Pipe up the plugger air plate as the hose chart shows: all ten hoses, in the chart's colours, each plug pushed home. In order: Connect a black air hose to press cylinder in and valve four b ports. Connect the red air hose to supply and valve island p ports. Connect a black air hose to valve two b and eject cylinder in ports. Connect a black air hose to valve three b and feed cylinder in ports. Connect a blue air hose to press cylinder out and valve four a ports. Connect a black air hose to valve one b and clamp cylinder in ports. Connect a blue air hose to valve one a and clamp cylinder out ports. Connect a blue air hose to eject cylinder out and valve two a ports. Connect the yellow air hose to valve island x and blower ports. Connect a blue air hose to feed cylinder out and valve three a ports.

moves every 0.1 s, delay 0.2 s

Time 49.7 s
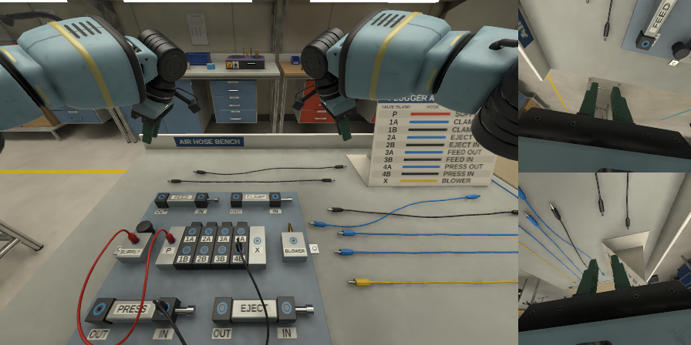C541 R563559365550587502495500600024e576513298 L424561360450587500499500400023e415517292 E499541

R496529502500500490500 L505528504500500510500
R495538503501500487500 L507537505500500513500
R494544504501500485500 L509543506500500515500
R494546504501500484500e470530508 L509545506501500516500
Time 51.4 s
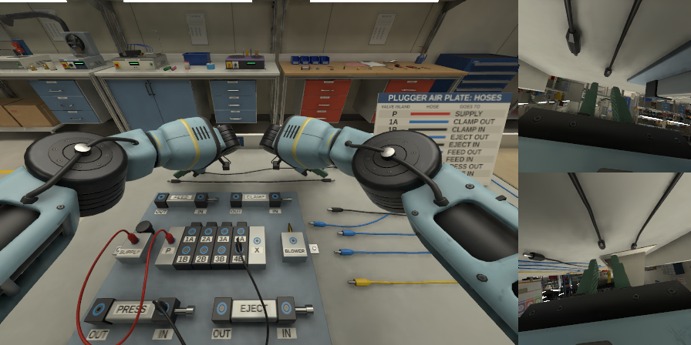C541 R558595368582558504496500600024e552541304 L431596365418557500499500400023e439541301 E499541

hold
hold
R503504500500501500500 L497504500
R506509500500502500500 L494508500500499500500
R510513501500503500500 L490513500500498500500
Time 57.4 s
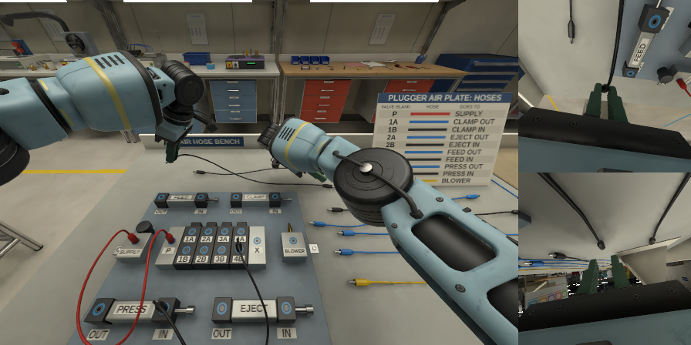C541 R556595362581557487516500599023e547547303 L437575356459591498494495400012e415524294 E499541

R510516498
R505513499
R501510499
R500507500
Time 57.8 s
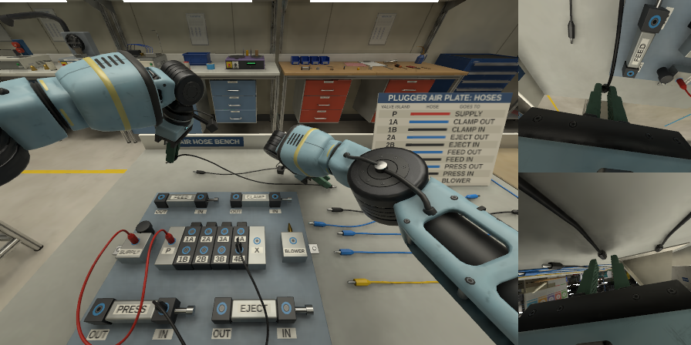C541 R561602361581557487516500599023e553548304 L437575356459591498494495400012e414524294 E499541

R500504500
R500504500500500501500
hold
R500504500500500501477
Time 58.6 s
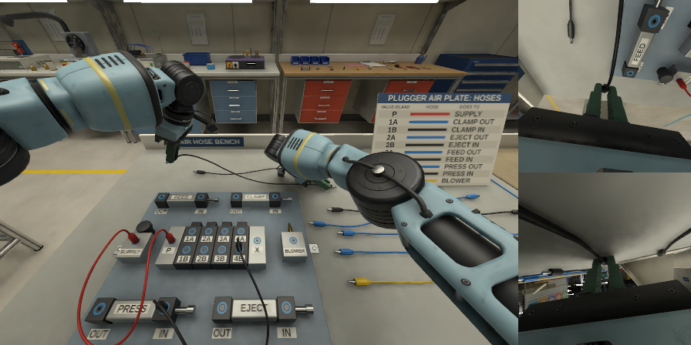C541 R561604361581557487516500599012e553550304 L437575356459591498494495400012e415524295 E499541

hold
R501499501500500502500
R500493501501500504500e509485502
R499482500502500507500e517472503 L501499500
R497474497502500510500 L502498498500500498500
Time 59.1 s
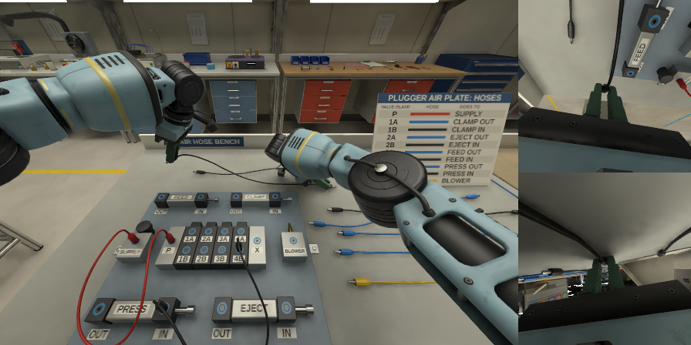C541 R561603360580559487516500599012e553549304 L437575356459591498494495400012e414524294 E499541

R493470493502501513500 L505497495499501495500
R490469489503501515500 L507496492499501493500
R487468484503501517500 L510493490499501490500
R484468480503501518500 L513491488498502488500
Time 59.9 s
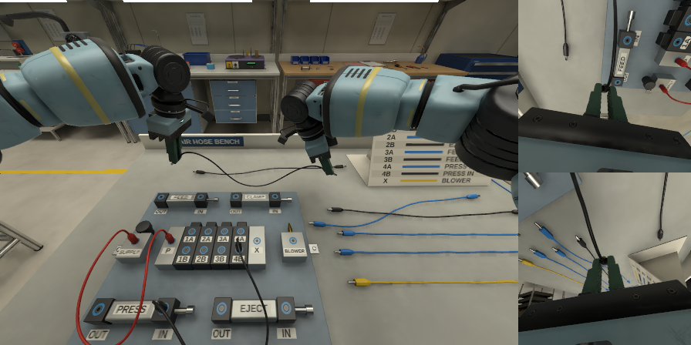C541 R552578350548588494518497598012e578521301 L444570350481598496490494401012e408523292 E499541

R482468480503501519500e528485485 L515491487498502487500
R481470479503501519500 L514491486498501487500
R480475476503501519500 L514490487498501486500
R478481474504501519500 L514489487498502486500
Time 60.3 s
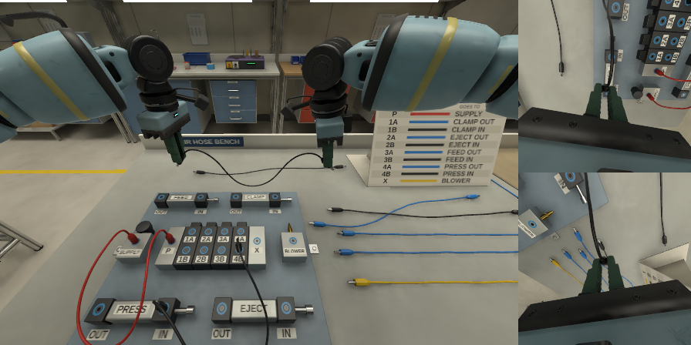C541 R544564341521598498520498598012e591511294 L450567344500600494486495401012e402524289 E499541

R476488472504501519500 L514489486498502486500
R475493469503501518500 L514489486498502486500
R474495468503501519500 L514489486498502486500e489504494
R474495468504501519500 L514489487498502486500e490502494
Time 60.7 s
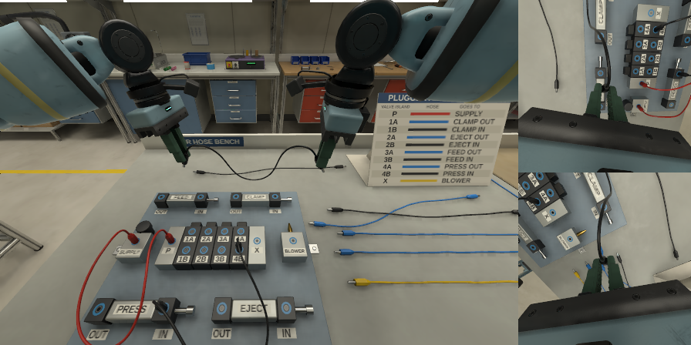C541 R535557329493600504522498598012e603510289 L456562339521597492482496402012e397526286 E499541

R475495468504500519500 L514488487498502486500e490504494
R474494469503500519500 L515489486498502486500e490509495
R475494470503501518500 L513489487498502487500e491508495
R477495473503501517500 L512490488499502488500e492508496
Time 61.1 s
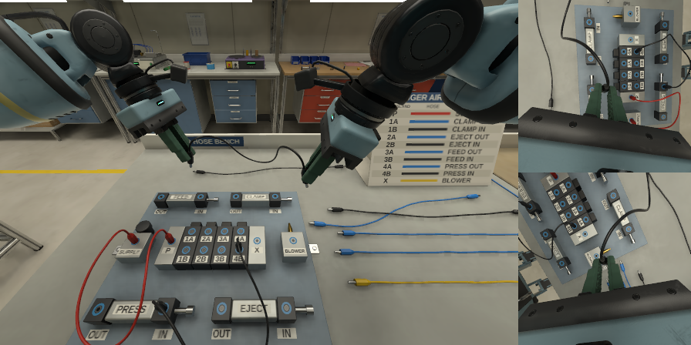C541 R523554315465593510523498597012e613513284 L463557333541591489479498402012e392528284 E499541

R483497480502500513500 L509493491499501491500e494507497
R489497487501500508500 L506494494499501494500
R495500494501500504500 L503498497499501497500
hold
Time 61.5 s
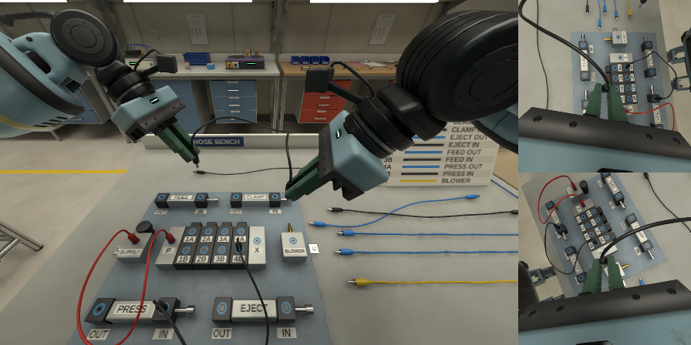C541 R515552304446583513524500597012e619516281 L468553329554583487477500403012e389531282 E499541

R500500500
hold
hold
B495500500
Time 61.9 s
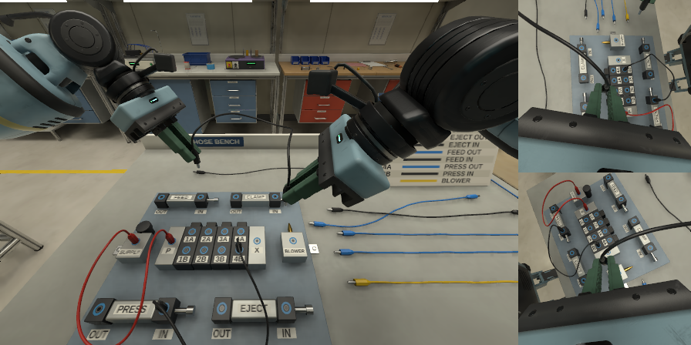C541 R514552303444582514524500597012e620517280 L468553328556582486476500403012e388532282 E499541

B482500500
B466499500
B454499500
B450499500
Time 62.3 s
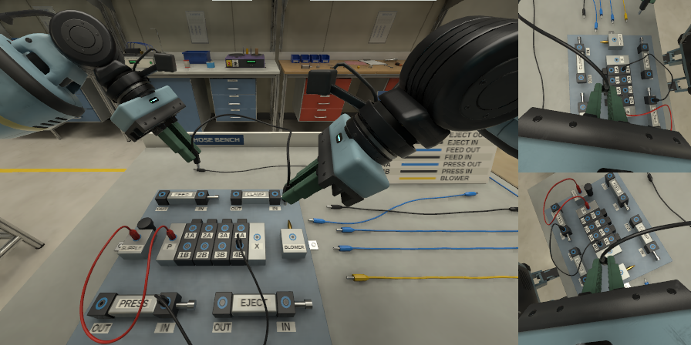C541 R514552303444582513524500597012e620516280 L468553328556582485476499403012e388532282 E499541

B454499499
B466499499
B484500500
hold
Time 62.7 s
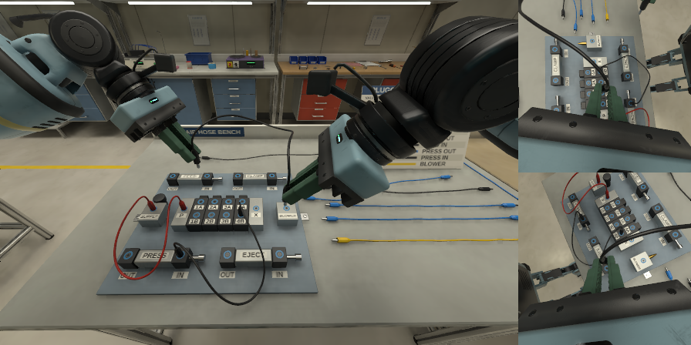C541 R514552303444582514524499597012e619517283 L468553328555582487476500403012e388532284 E499541

hold
hold
hold
hold
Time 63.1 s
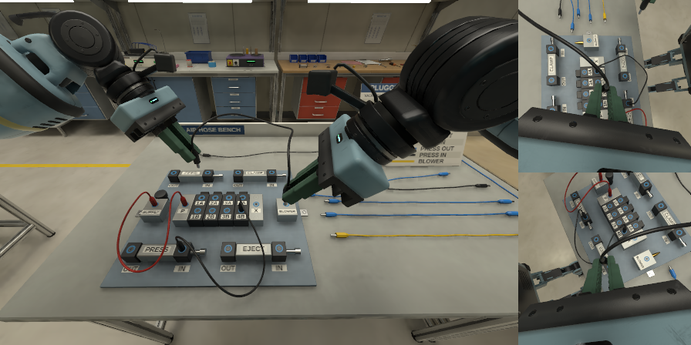C541 R514552303444582514524500597012e620516279 L468553328556582486476500403012e388532281 E499541

hold
hold
hold
hold
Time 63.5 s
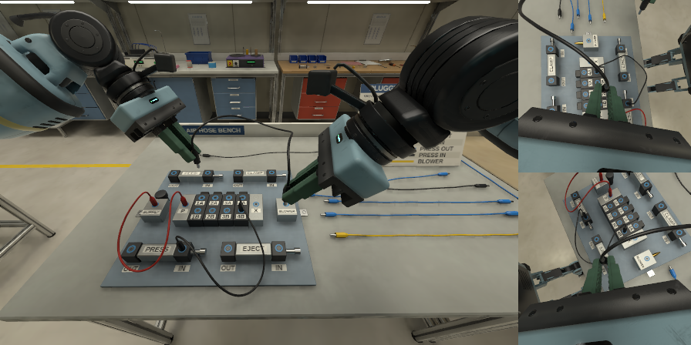C541 R514552303444582514524500597012e620517280 L468553328555582486476500403012e388532281 E499541

hold
hold
R500501500 L500501500
R500508500 L500508500
R500517500 L501517500
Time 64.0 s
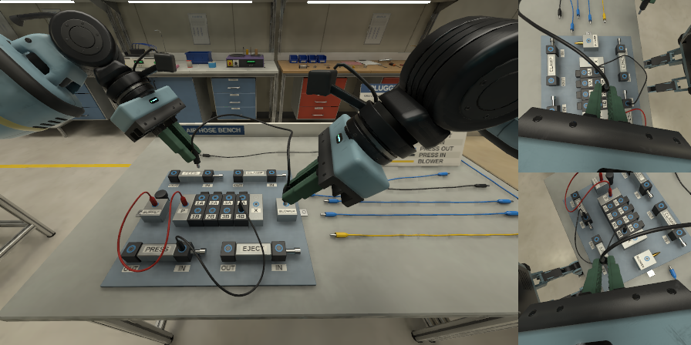C541 R514552303444582514524500597012e620517280 L468553328555582486476500403012e388532282 E499541

R501529499 L501529500
R501539499 L501539500
R500543499e502516504 L501543500e494518497
R500542499e502515504 L501542500e495516497
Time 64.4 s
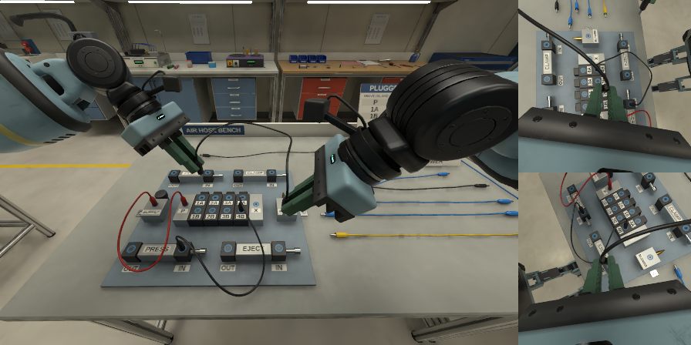C541 R514562303444582514524500597012e620520281 L469562328555582486476500403012e387536281 E499541

R501537499500501500500e501515504 L500537500e497515498
R501530500 L500531500e498514498
R501522500 L500522500e499510499
R500514500 L500514500e499506499
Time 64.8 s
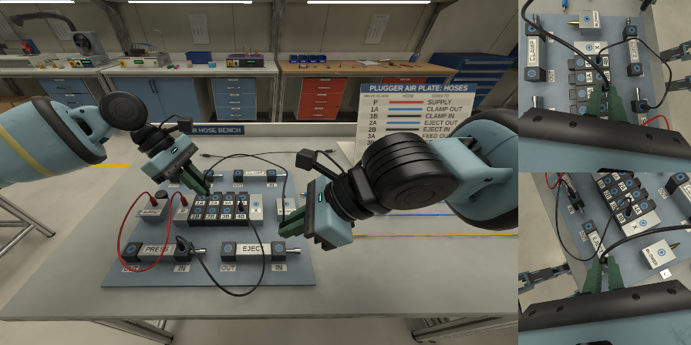C541 R514579303444582514525500597012e621527283 L469580328555582486476500403012e385543280 E499541

R500507500 L500506500e500503500
L500501500
hold
hold
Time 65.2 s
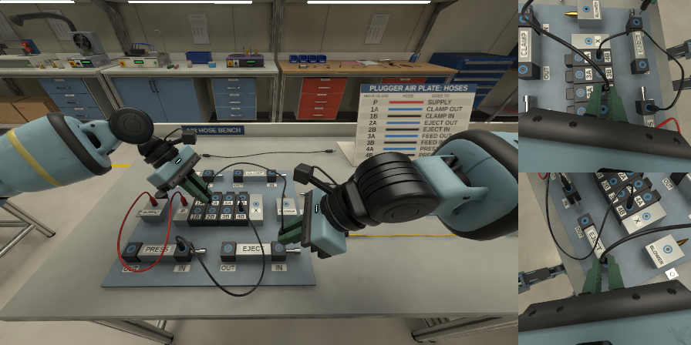C541 R515585303444582514525500597012e621531284 L469585328555582486476500403012e385547280 E499541

hold
hold
R500499501 L501500501
hold
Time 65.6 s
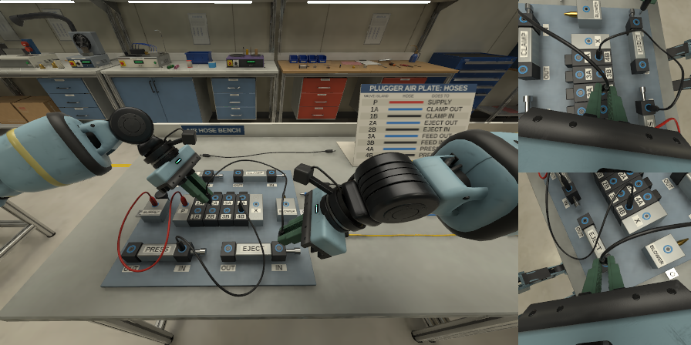C541 R515585303444582514525500597012e621531284 L469585328555582486476500403012e385547280 E499541

hold
hold
R499503499 L499503500
R499507499 L499507500
R499510498 L499510500
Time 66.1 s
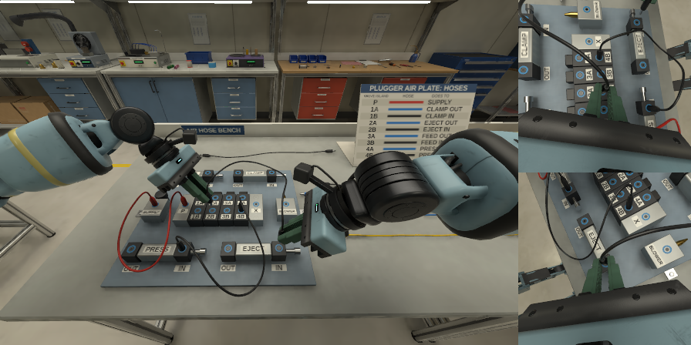C541 R514584303444582514525500597012e621531284 L469585328555582486476500403012e385547280 E499541

R499512498 L499512500
R500512499 L500512500
R500511500 L500511500
R500508500 L500508500
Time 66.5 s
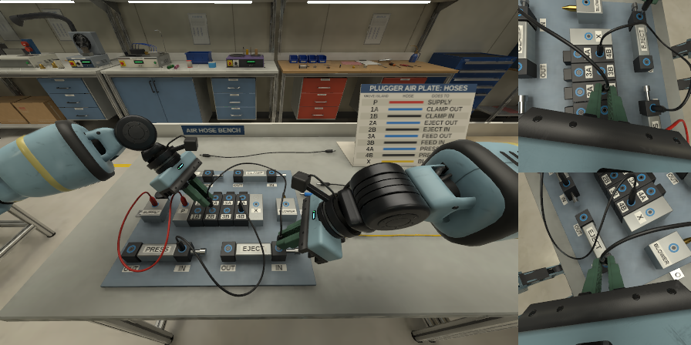C541 R514589302444582514525500597012e620533285 L469590328555582486476500403012e385549280 E499541

R500506500 L499506500
L499505501500500500500
hold
hold
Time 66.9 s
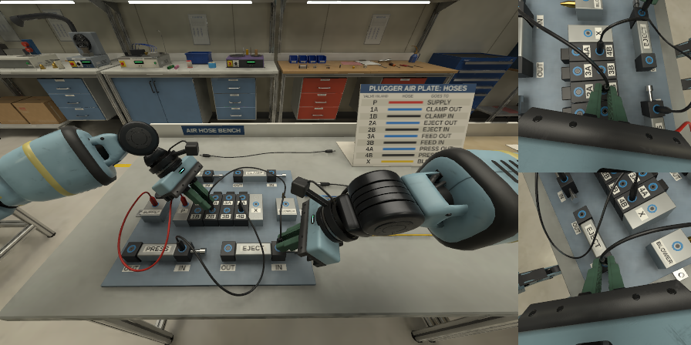C541 R514591302444581515525499597012e620535285 L469592328556582486476500403012e385550280 E499541

hold
hold
hold
R500504500 L500504501
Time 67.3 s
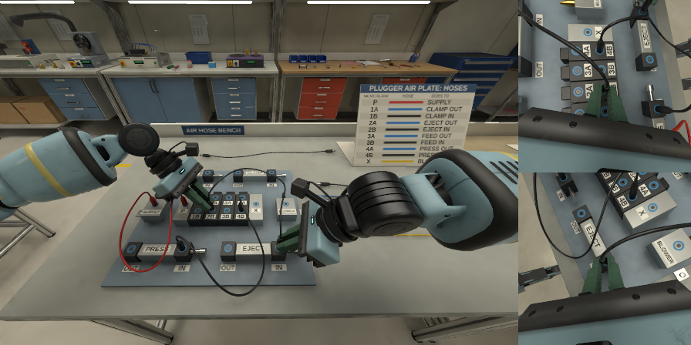C541 R514592302444582515525500597012e620535285 L469593328556582486475500403012e385551280 E499541

R500507500 L500507501
R500510500 L500510501e500500500
R500514501 L500513501
R499516501 L500515501
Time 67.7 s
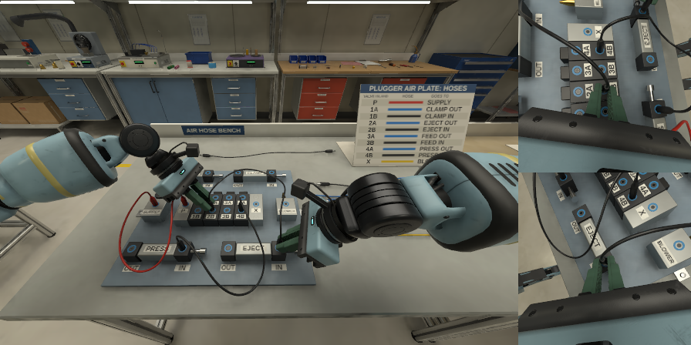C541 R514592302444581515525499597012e620536285 L469593328556582486475500403012e385551280 E499541

R499515501 L500517501
R500513501
hold
hold
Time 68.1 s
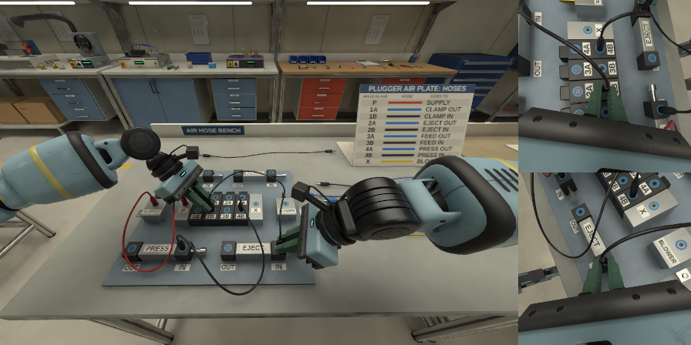C541 R514594303443581516524499597012e621537286 L469595328557581486476501403012e385551280 E499541

R500510501 L500510501
R500506501 L500506501
R500502501 L500502501
R500499500 L500499501
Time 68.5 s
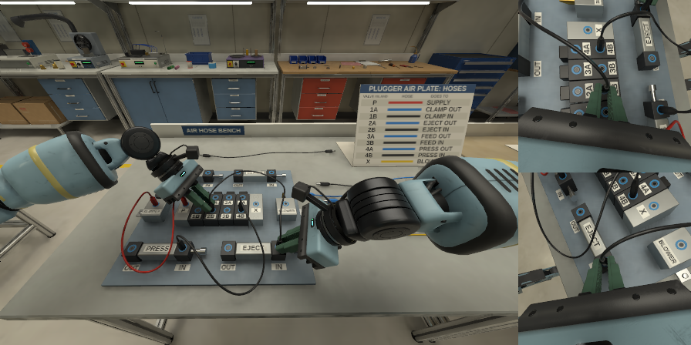C541 R514594303443581515524499597012e621537285 L469595328557581486475500403012e385551280 E499541

R500498500
hold
hold
R500498500500500500511 L499499501501500500511
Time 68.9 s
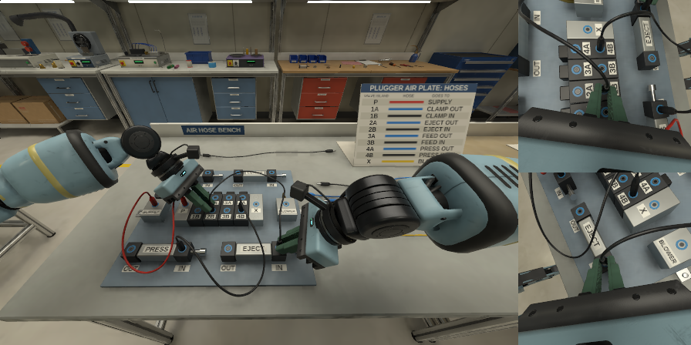C541 R514593302444582514525500597012e620536285 L469595327556582485475499403012e385551279 E499541

R500499500
hold
hold
hold
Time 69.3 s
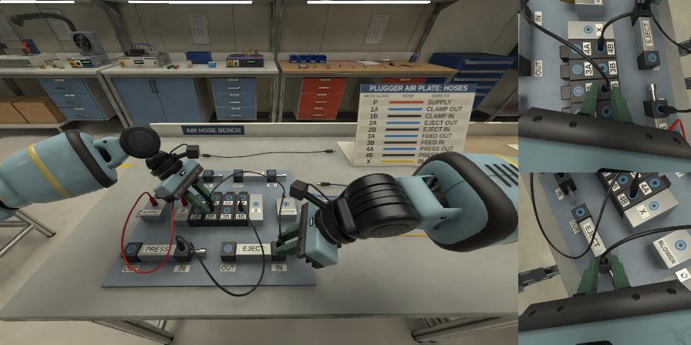C541 R514593302444582514525500597023e620536285 L469594328556582486475500403023e385551279 E499541

R500501500 L500501499
R500502500 L500502499
R500502500 L500503500
R500502500
R502499500e500496499 L498498501
R505493499 L495493501e498495499
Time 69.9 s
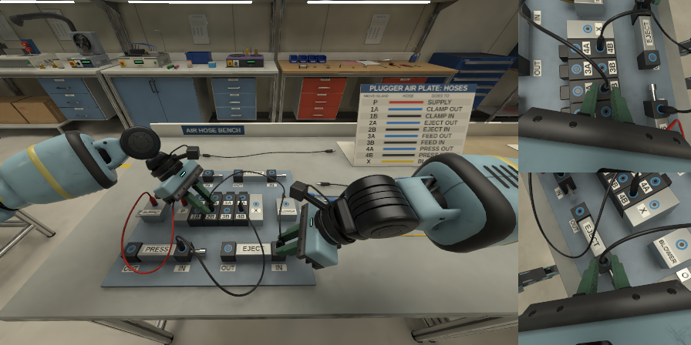C541 R514594302444582514525500597023e620536285 L469595328556582486475500403023e385551279 E499541

R510484497 L491485502
R515476497500499499500 L486475504500500501500
R518470500499499496500 L485471505500499504500
R518463506499498493500 L487463506501499507500
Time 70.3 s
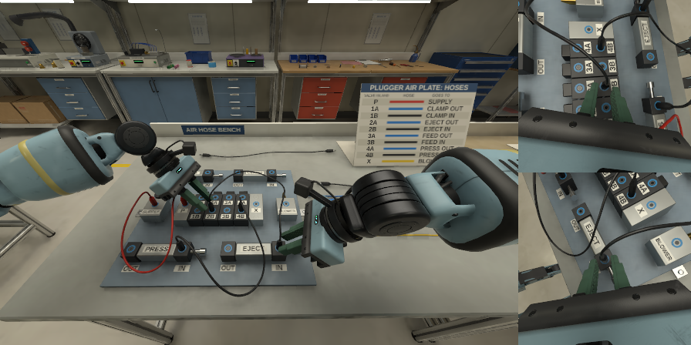C541 R516590302444582515525500597023e622533283 L466591328556582486475501403023e384549279 E499541

R517460511499497490500 L490459507502500510500e507471505
R517457515498497487500 L493457507503500512500
R518458518498497486500 L494460508503499514500
R520464521498496485500 L493466509503498515500
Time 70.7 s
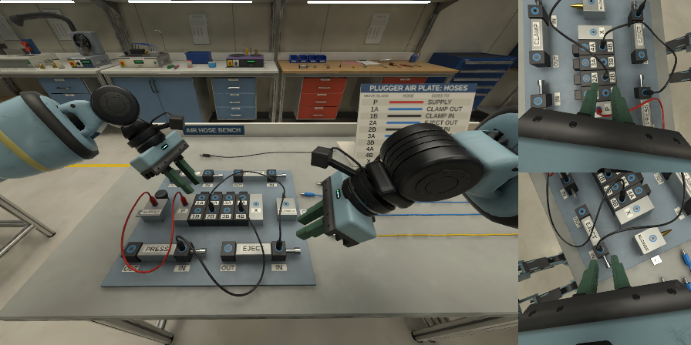C541 R524575304452587512522498598023e625525278 L460576331548587488476499403023e385541280 E499541

R525475527498496484500 L493475512503499515500
R529487533498496483500e484486507 L492487514504499516500
R533496538498496483500e484490508 L491497516504499517500e519482508
R535500541499496482500e484494510 L490501517504498517500
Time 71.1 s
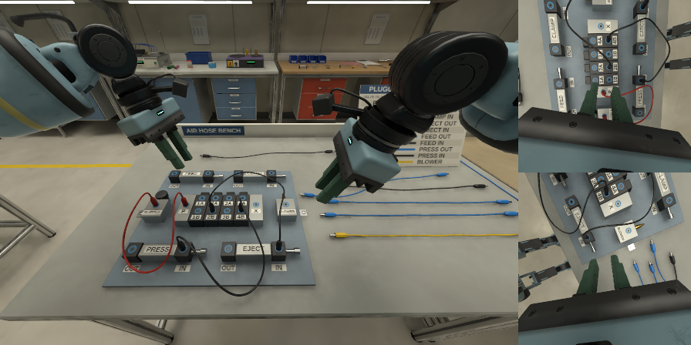C541 R533560314472596508516497599023e619517280 L457562335528596492478499402023e392529284 E499541

R536502543499496482500e481494512 L490501517504498517500
R536503542498497482500 L490503516504499517500
R537503543499497482500 L490502517504499517500
R537503543499496482500 L490502517504498518500e523488507
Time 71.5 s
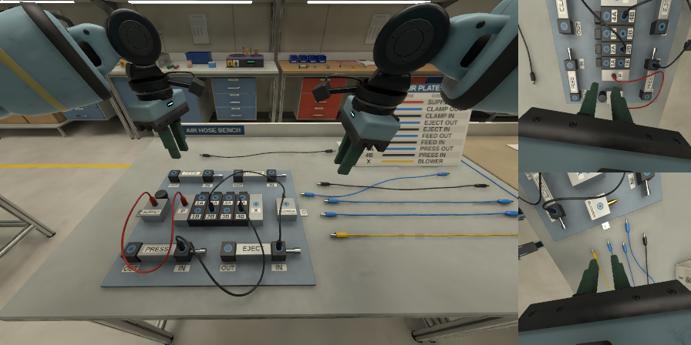C541 R548559331497600504509496600023e612512284 L453560342503600498481498402023e401521287 E499541

R537503543499496481500 L490501517504498518500e524485505
R537502543499496481500 L490501517504499517500e524485504
R535502542499496482500 L490501516504499516500
R533501540499496483500 L491500515504499516500
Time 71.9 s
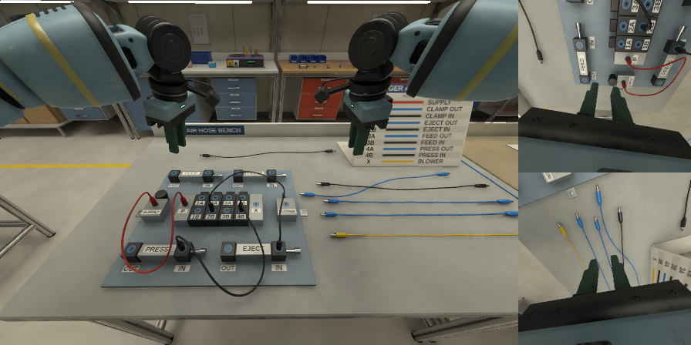C541 R564559349523597502503498600023e602512290 L448561349476597503483499401023e410516291 E499541

R528501533500496486500 L493501512503499513500
R520501523501497490500 L495500509502499509500e514498503
R511501513501499493500 L497500505501499505500e510496501
R504501506
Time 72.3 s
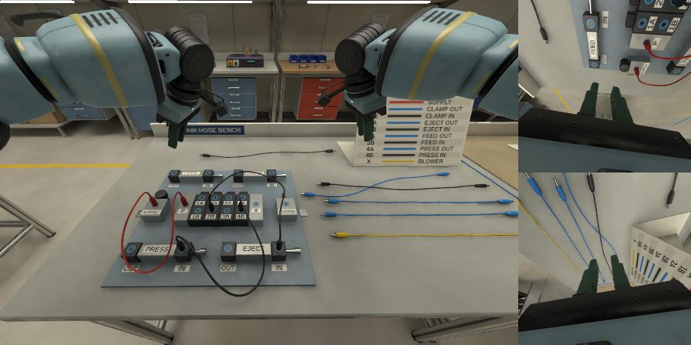C541 R578559365545589501497501600023e589515296 L444561355455589507485500401023e419514293 E499541

hold
hold
hold
hold
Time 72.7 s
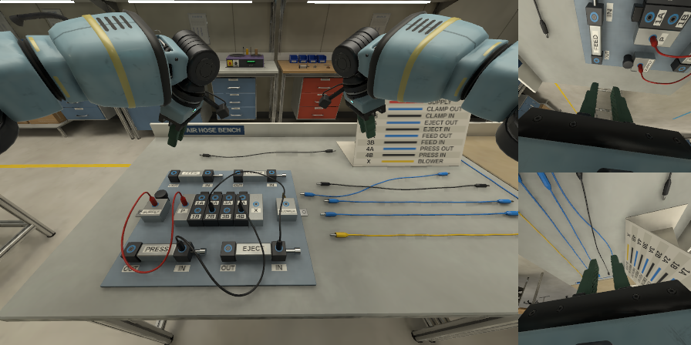C541 R581559369550587502496500600023e586516298 L444561357451587507486500401023e422513293 E499541

B502500500
B510500500
B523501500
B537502500
B549502500
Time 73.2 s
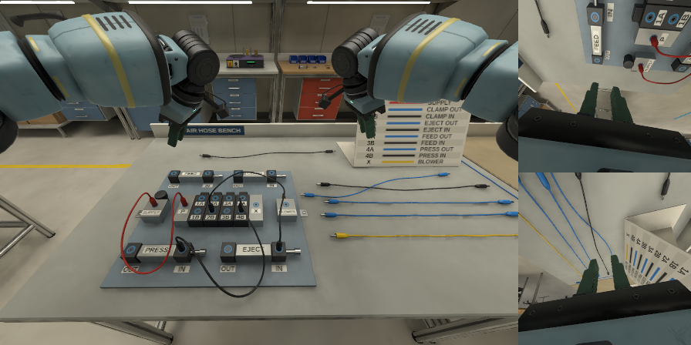C541 R581559369550586503496500600023e586516299 L444560357451587507486500401023e422513294 E499541

B556502500
B557502499
B553502499
B545502500
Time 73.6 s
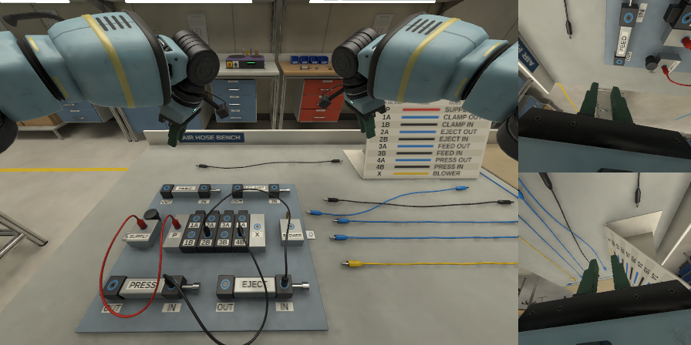C541 R581559369550586502496500600023e586516298 L444561357451587507486500401023e422513293 E499541

B533502500
B518501500
hold
hold
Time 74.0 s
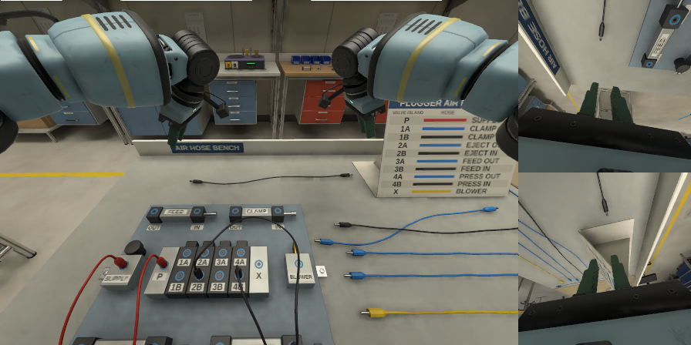C541 R581560368550586502496500600023e586516297 L444561357451587506486499401023e422513292 E499541

hold
hold
hold
hold
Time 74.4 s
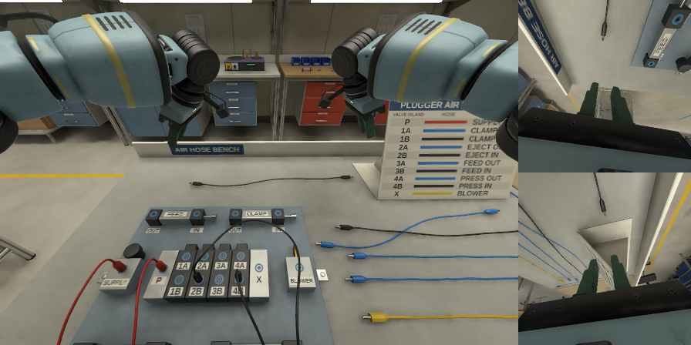C541 R581559369550586502496500600023e586516298 L444560357451587507486500401023e422513294 E499541

L500499499
hold
hold
hold
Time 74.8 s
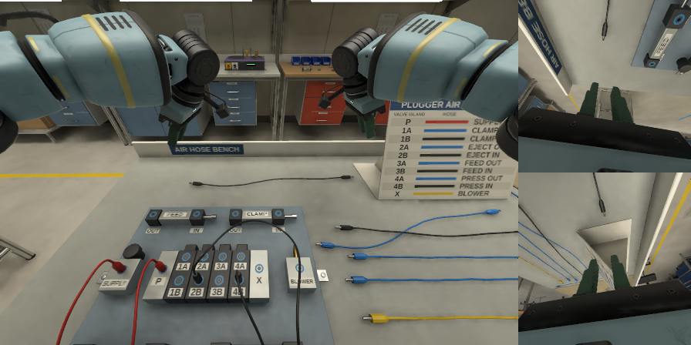C541 R581559369550586502496500600023e586516298 L444561357451587507486500401023e422513293 E499541

R499507501500500498500 L501507501500500502500
R498516501500500495500 L503516502501500505500
R497528503500500490500 L506528504502500510500
R497538505500500487500 L508538505502500513500
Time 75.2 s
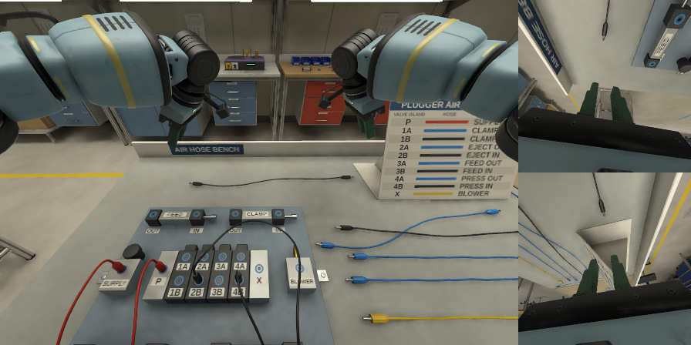C541 R580560369551586502496500600023e585516298 L444561357450586507486500401023e422514293 E499541

R495545505500500485500 L509544506502500515500
R495546505501500484500 L509545507503500516500e534527511
R494544505501500484500 L510544506503500516500e536529509
R495540504501500486500 L509540505503500514500e535531506
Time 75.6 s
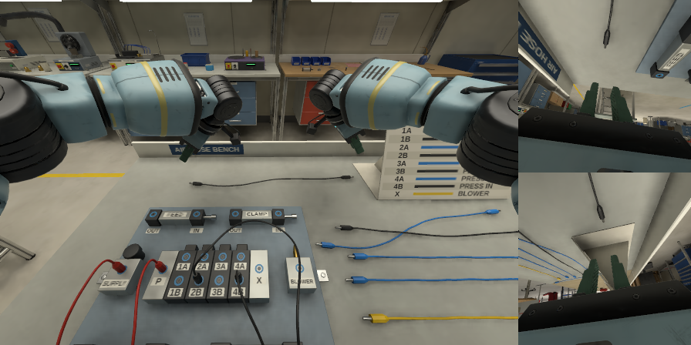C541 R579576370566575502496501600023e579525302 L447577359435576509486500401023e431522298 E499541

R496531503500499489500 L507530504502500511500
R497520502500499493500 L505519503501500507500
R498508501501500497500 L502509501
R500502500
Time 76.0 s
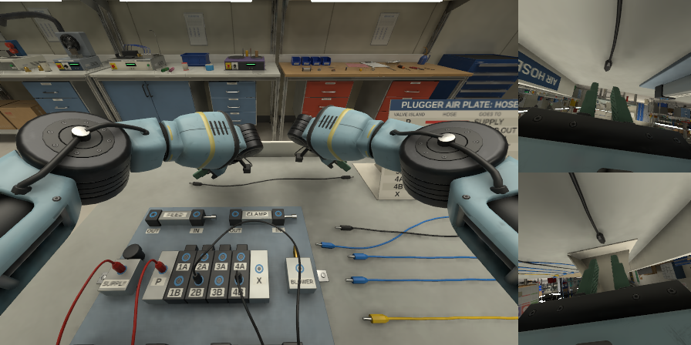C541 R577593372580560503495501600023e568539305 L451594361421560511486500401023e445535300 E499541

hold
hold
hold
hold
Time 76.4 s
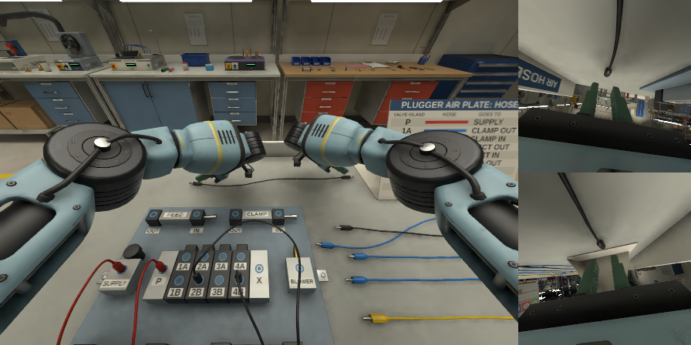C541 R576595372582558504495500600023e566541305 L451596361419558511486500401023e448537301 E499541

hold
R500500499 L500500500500500501500
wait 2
L500500500
hold
R501503500 L499502500
R504506500500499500500 L496506500
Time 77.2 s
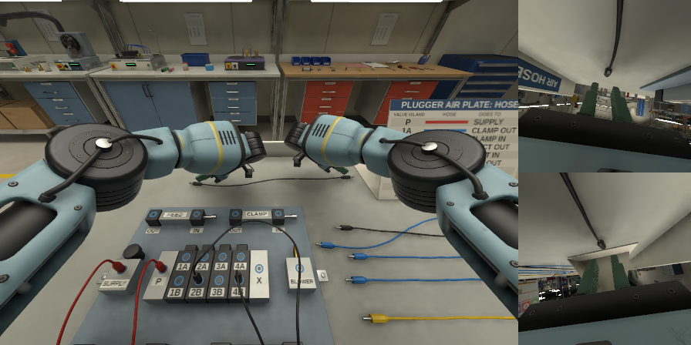C541 R576595372582558504495500600023e566541305 L451596361419557511486500401023e448537301 E499541

R508511500500497500500 L492510501500498500500
R512514500500496500500e511500501 L489514501
R511516500e508502499 L490516501500498500500
R506514500500498500500 L494515500
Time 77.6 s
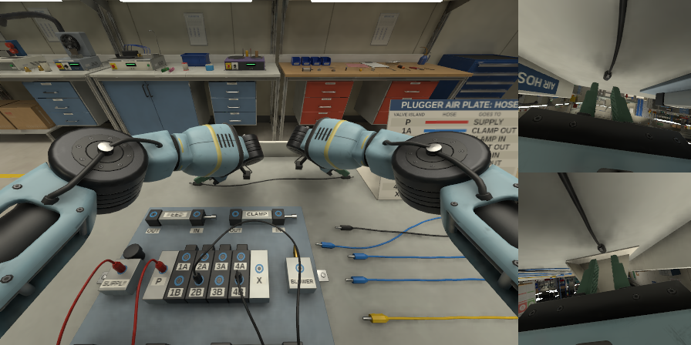C541 R579599372581558506492500600023e568542305 L449599362419557510488500401023e447539301 E499541

R503512500 L498512500
R502508500 L499508500
R500505500 L500505500
hold
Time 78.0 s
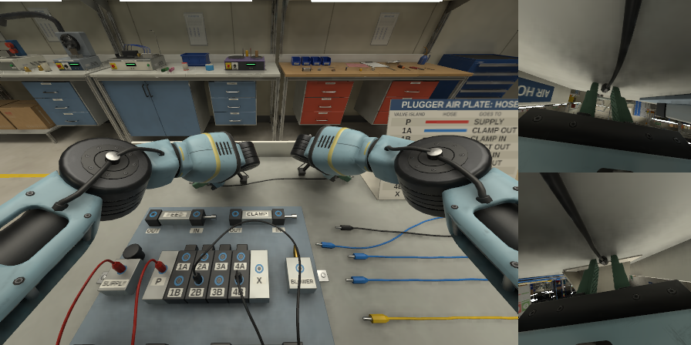C541 R581604372581557508490500599023e571543305 L446605362418557509489500401023e447543301 E499541

hold
R500505500499500500477 L500505500499500499477
hold
R500505500500500501500
